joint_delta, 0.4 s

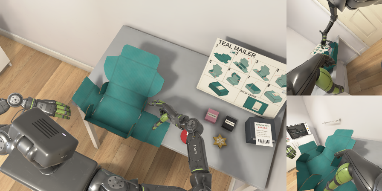R joints 54 65 -63 95 -46 50 165, 452 -188 921, -34 69 -64, 84 52 12, 96, tips 15 -13 123, 24 106 124, 7 106 125, -10 41 66, -22 39 59. L joints -48 64 25 130 118 -44 -86, 283 230 850, 32 -35 -88, -14 90 -41, 77, tips 15 0 125, 21 -93 125, 4 -93 126, -12 -94 122, -27 -95 107. Torso joints 375. Base. Camera -74 -373 2136, 44 20 -88, 43 -90 1

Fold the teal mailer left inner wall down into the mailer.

R436487518489591418524500t500500500i501499501m500500500r500499499l500500500 L501498499499502499498501t500500500i500499501m500499500r500500500l500500500 B500500500
